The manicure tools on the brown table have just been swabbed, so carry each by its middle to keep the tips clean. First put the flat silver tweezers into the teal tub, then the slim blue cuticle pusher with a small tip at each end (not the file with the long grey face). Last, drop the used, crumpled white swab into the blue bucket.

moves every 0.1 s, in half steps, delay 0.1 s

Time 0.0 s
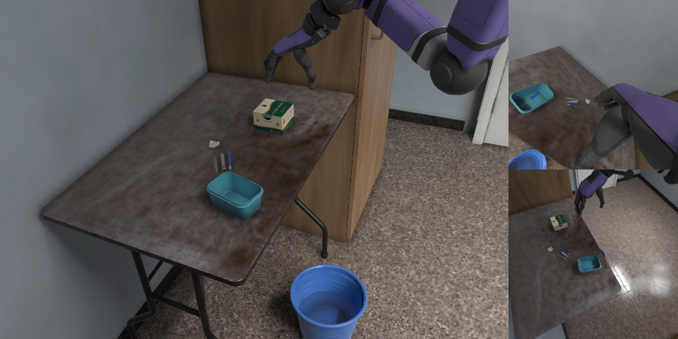C537 R517623503500600501410499543093t515490622i521603619m504605623r487605619l472601598e593596451

hold
Rm500499500
Ri498500500m500485501r500493502l500498501
Ri496500500m500461494r500464501l501481507
Ri495500500m501442477r501441485l504457503
Rm502447465r503437465l509439482
Rm502468470r505459461l509450468
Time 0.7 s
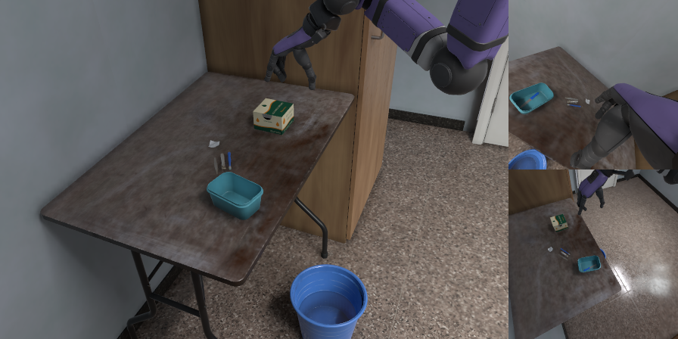C537 R517623503500600501410499543076t515490622i517603619m505558612r487560616l473573605e593596451

Ri499500500r503483470
Rm501497493r501497490l503491483
Rt500501500m500499497r500499493l502498494
R488498503500498500500t500505500i500496501l501499497
R468496509500494500500l501500498
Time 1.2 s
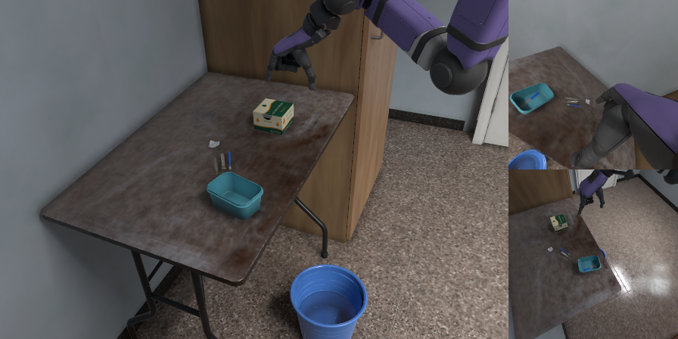C537 R517623503500600501410499543064t515491622i516603619m506537587r491532580l482533572e593596451

R441492520499488503500t500505500
R421490526499482503500t500505500i500497501
R406488528498480501500i499496501
R399484528500478500500
R399482528500478500500
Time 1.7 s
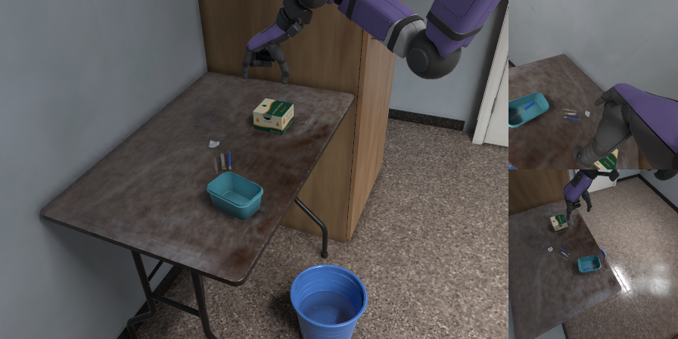C537 R499620508499600500405499531053t515498622i515597620m506536587r491532578l482532570e584592461

R401482527500478500500
R399480526497480499500
R399478526498480501500
R399476526500480500500
R400474523501480502500
